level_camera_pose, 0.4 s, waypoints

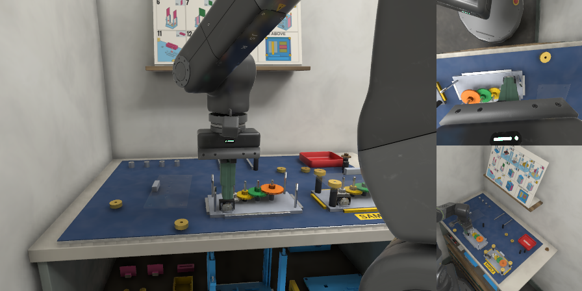R 17 217 483, 0 100 0, -100 0 -9, 0. Base. Camera 1074, 0 25 97, 100 0 0
R504554371500600500400500491000 B500500500

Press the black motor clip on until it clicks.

R504554373500600500400500491000
